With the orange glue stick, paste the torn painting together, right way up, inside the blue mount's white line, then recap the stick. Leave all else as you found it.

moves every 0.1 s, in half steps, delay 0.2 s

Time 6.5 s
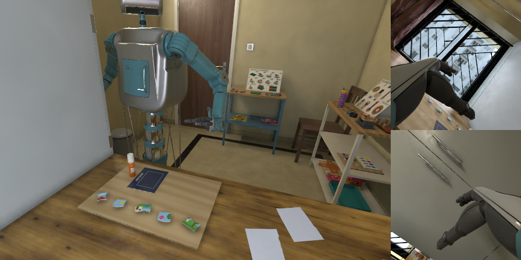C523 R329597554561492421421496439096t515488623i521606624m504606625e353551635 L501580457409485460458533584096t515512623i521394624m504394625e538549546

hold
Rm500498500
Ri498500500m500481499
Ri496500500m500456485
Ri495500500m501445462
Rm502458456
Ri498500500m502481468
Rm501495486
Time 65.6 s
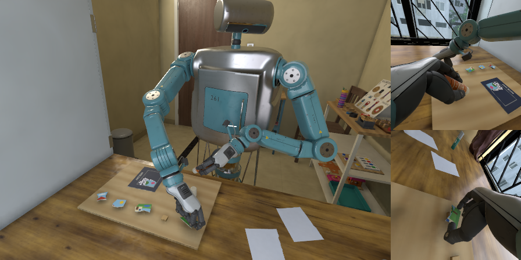C523 R500632369500600500566500425025t516519607i516574608m506543568e463559450 L511608411429567523531500595016t515470624i524440625m506439625e625592424

R429490585502552496500
R424494587501554498500
R420494586500554500500
R420496586500552500500
R420500586501550498500
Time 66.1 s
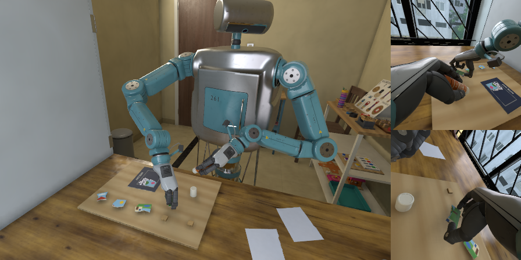C523 R483628389500600500530500405025t516519607i516574608m506543568e438554468 L511608411429567523531500595016t515470624i524440625m506439625e625592424

R420502586501550498500 Lt502480494m500510495
R421502584500548500500
R433504574500542500500
R443510561502534501500e488496556
R459516542502524501500e494496535
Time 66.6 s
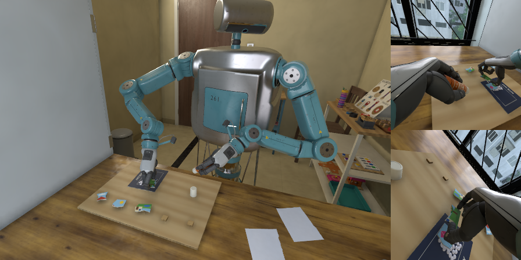C523 R462628411501600499485500401025t516519607i516574608m506543568e427558495 L511608411429567523531500595016t515470624i524440625m507439625e625592424

R473520527500516500500
R489520513500508500500
R497520505
hold
hold
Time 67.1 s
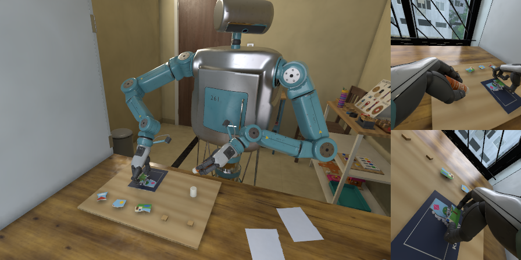C523 R452632422501600500465500406025t516519607i516574608m506543568e426558505 L511608411429567523531500595016t515470624i524440625m507439625e625592424

hold
R500500500500498500500
R500502500500496500500
R500504500
R500506500
hold
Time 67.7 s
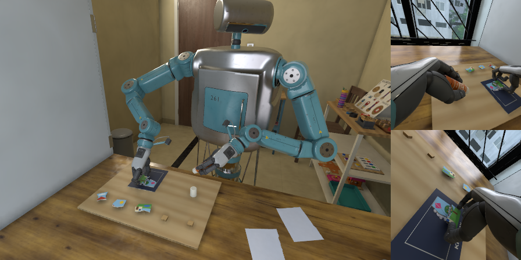C523 R452633422500600500466500406025t516519607i516574608m506543568e426559505 L511608411429567523531500595016t515470624i524440625m507439625e625592424

hold
R500500500498500499500
hold
hold
Rt500501500i500498499
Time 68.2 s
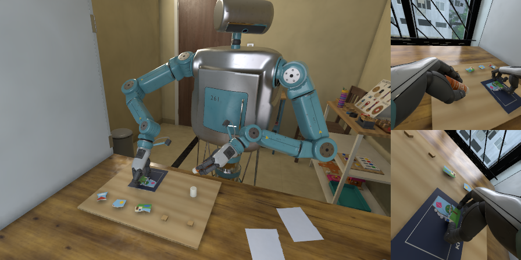C523 R452634422501600499467500406025t516519607i516574608m506543568e426559505 L511608411429567523531500595016t515470624i524440625m507439625e625592424

Rt501500500i500499500 Lt503480493
Rt499499500i500501500
Rt499498500i500502500
Rt498498500
Rt500499500i500502500m500500502
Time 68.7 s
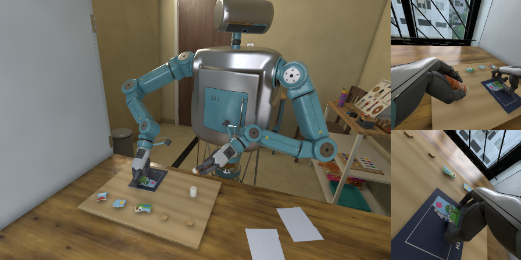C523 R452634422501600499467499406025t517519607i516574608m506543568e426559505 L511608411429567523531500595016t516470624i524440625m507439625e625592424

R500498500t500498501i499503500m500500504 Lt502479493i498511497
R500492500m500500505
R500490500m500500504 Lt502478492i497511496m499511495
Ri500501500 Lt502477492
Li497512496
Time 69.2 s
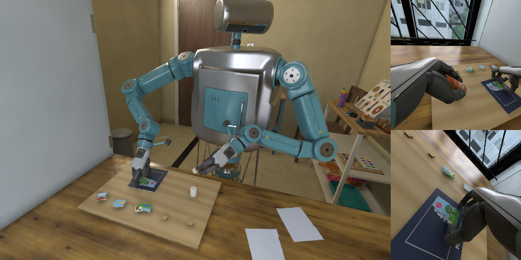C523 R452634422501600499467499406030t515516607i516578608m506543571e426559505 L511608411429567523531500595016t516470624i525440626m507439625e625592424

Rt501502499i501497500m500500501
Rt501507499i501492500
Rt501506500i500497500
Rt500503499i500497499m500500498
Rt500500499i500497499m500501500
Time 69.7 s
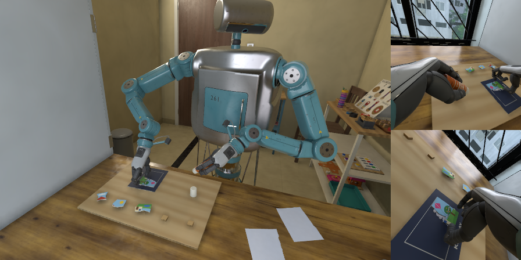C523 R452633422501600499467499406027t516518607i516576608m506543574e426559505 L511608411429567523531500595016t516470624i523439626m506439625e625592424

Rt501502499i501495499m500500501
Ri501495500m500500501
hold
Rt500501500i500500501
Rt500502500i500498500m500500499
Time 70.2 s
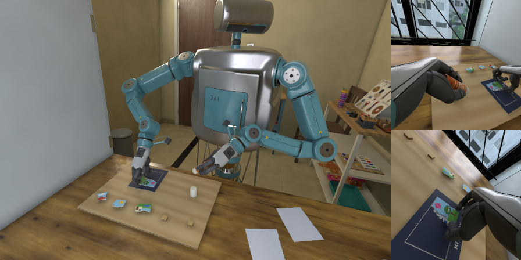C523 R452633422501600499467499406019t517522606i517569607m506544574e426559505 L511608411429567523531500595016t516470624i523439626m506439625e625592424

Rt500501500i500499500m500500501
Rm500500501
Rt500501500
R500504500
R498506499t500501500
R500508500
R500508500
R500508500
